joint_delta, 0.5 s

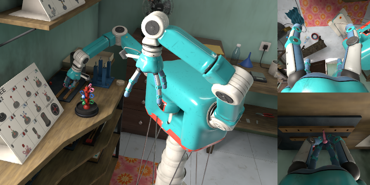R joints 61 106 -70 110 81 -62 23, 422 -566 875, 27 -23 -93, 96 9 26, 2, tips 0 -7 123, 9 0 123, 0 9 124, -6 0 124. L joints 140 56 -92 70 -47 115 -41, 413 204 1260, 0 0 -100, 0 -100 0, 126, tips 0 73 123, 73 0 123, 0 -73 123, -73 0 123. Torso joints 352. Base. Camera 864 817 1679, -49 -72 -49, -85 51 10

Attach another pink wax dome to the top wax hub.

R640451502422717316509498t500507496i492500496m500490495r509500495
